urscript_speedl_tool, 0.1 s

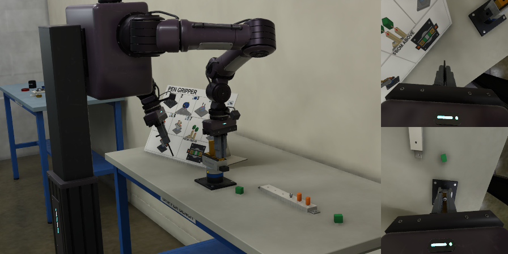R 77 507 1822, 0 100 0, -79 0 -62, 9. L -115 511 2061, 33 94 -8, -22 -1 -98, 5. Base. Camera 621, -1 22 98, 100 5 0

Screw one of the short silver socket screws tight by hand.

speedl(in_tool([-0.001, 0.017, 0.000, 0.00, 0.00, 2.14]), a=5) # right
rq_move(255) # right
speedl(in_tool([0.000, 0.000, 0.000, 0.00, 0.00, 0.00]), a=5) # left
rq_move(254) # left
set_base([0.000, 0.000, 0.00])
